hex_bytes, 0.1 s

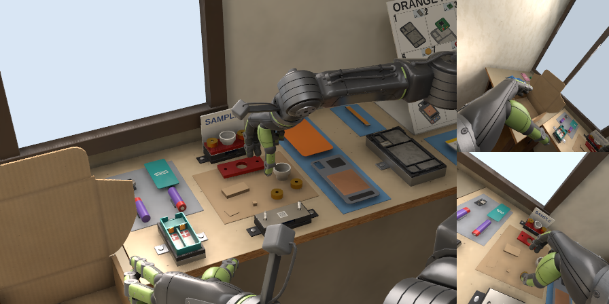R 29 809 1182, -8 100 -3, -36 0 93, 54, tips 15 11 125, 24 80 126, 6 81 126, -10 40 66, -21 39 59. L -80 611 666, -12 38 91, 99 10 9, 96, tips 15 12 123, 21 -106 124, 4 -106 125, -13 -107 122, -28 -104 102. Base. Camera 900, -2 56 83, 100 4 0

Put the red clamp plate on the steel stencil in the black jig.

80D91380280B7D080B7C580184D7F48007DE7F78007CE8008017FF7E97FE8017F2800800800800800800000800800800800800800800800800800800800800800800800800800
